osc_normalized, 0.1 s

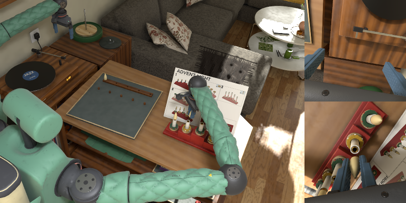R 755 -380 180, 0 0 -100, 64 77 0, 18. L 860 545 290, 0 0 -100, 0 100 0, 110. Camera -398 -708 1361, 66 32 -69, 49 -87 6

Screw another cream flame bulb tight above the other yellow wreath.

[-0.017, 0.009, -0.021, 0.000, 0.000, 0.000, 0.84, 0.000, 0.000, 0.000, 0.000, 0.000, 0.000, -1.00]
